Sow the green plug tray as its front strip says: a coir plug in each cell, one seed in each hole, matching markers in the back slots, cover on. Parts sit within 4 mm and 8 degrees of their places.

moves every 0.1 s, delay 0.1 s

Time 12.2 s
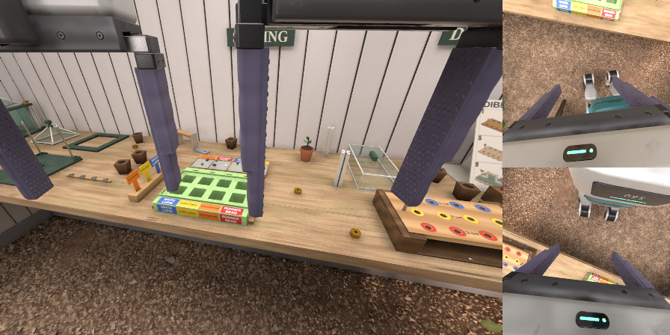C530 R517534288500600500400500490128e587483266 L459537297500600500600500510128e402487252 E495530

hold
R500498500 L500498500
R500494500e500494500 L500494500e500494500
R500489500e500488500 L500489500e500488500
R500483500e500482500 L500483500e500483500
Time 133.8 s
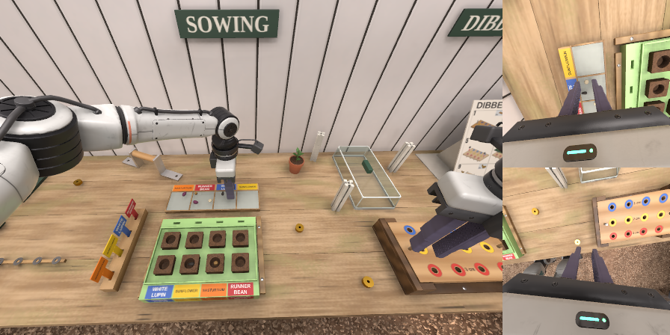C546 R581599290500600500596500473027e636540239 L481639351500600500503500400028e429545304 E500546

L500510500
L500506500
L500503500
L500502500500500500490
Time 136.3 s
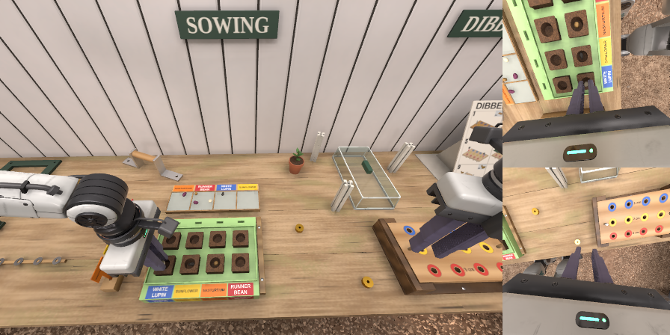C546 R581600290500600500596500473027e636540239 L444632293500600500503500400011e378534275 E500546

hold
hold
hold
L501500501
L502500501500500500517
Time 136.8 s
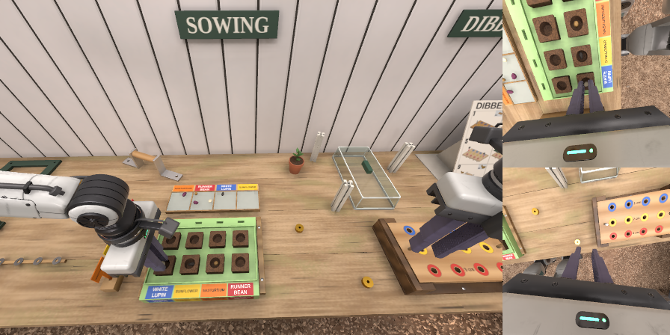C546 R581600290500600500596500473027e636540239 L444633294500600500503500400011e378534275 E500546

hold
hold
hold
hold
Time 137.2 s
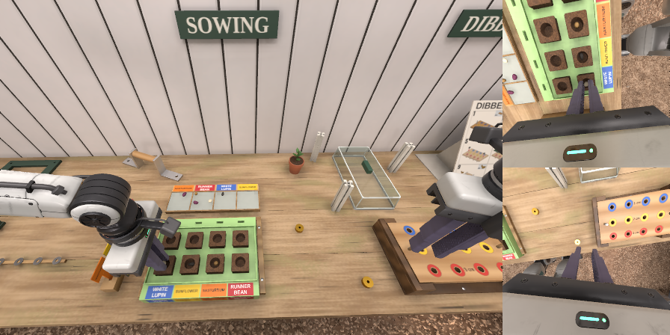C546 R581600290500600500596500473027e636540239 L444633294500600500503500400021e378534276 E500546

hold
L500499501
L502493506
L504488515
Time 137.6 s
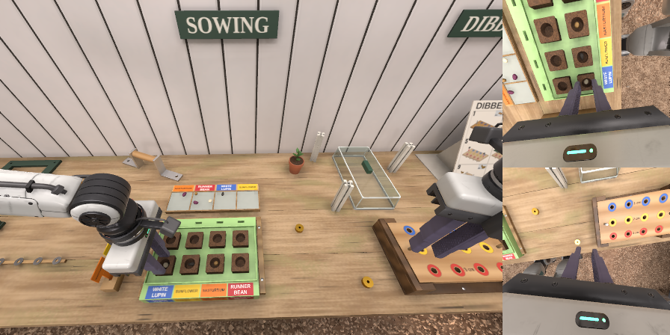C546 R581600290500600500596500473027e636540239 L445631295500600500503500400028e379533276 E500546

L511491534
L518497552e528495528
L523500560e535498532
L524500561e536504530
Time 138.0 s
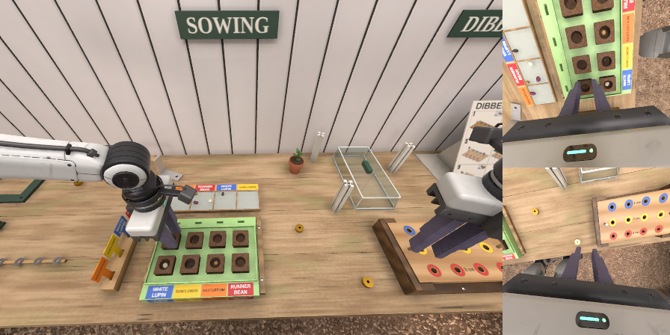C546 R581600290500600500596500473027e636540239 L451629314500600500503500400028e389531286 E500546

L523500560e537505527
L522501560
L519508553
L515516542
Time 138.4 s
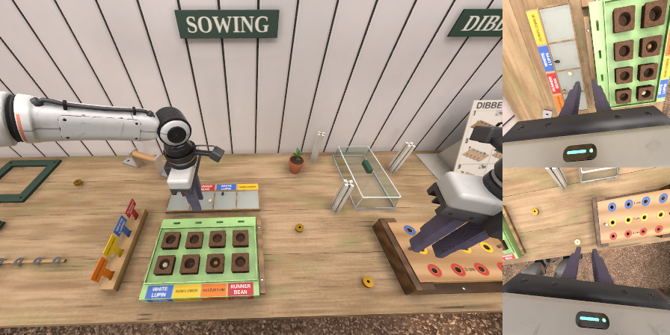C546 R581599290500600500596500473027e636540239 L461630339500600499503499400028e405535297 E500546

L508518525
L502516509
L499509501
L499503500
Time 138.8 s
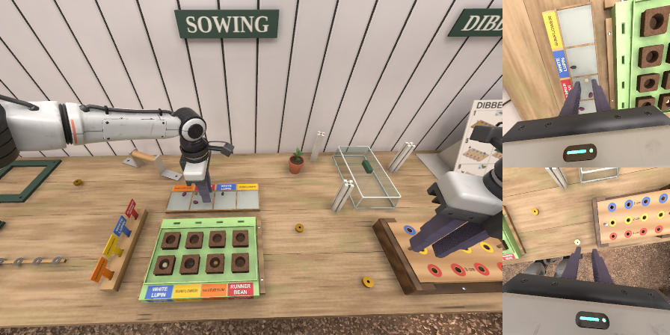C546 R581599290500600500596500473027e636540239 L463636346500600499503499400028e411540300 E500546

hold
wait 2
L500503500500500500496
L501506500500500500492
L501510500
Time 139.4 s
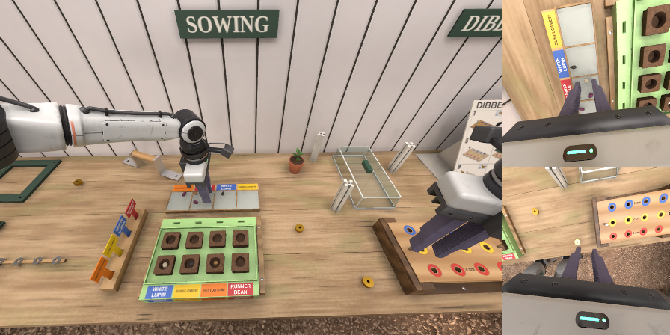C546 R581599290500600500596500473027e636540239 L463637346500600500503500400028e411541300 E500546

L500512500e503504501
L500510500e503502501
L500506500
L500503500
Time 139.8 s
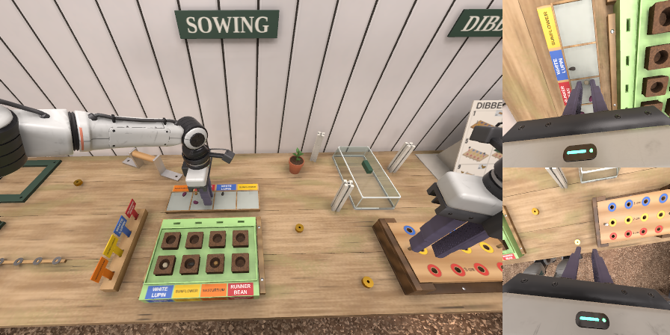C546 R581600290500600500596500473027e636540239 L463642346500600500503500400020e413543300 E500546

hold
hold
L500500500500500500490
hold
hold
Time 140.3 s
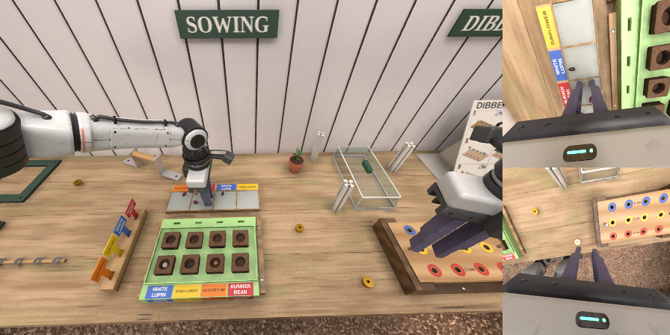C546 R581599290500600500596500473027e636540239 L463642346500600500503500400019e412543300 E500546

hold
L500500500500500500497
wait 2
L500490500
L499479498
L493470488
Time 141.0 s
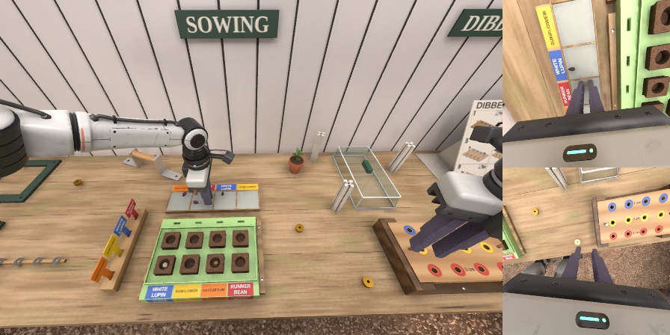C546 R581599290500600500596500473027e636540239 L463639346500600500503500400012e411541300 E500546

L486468474
L478479461e464480481
L473493451e461484476
L471500447
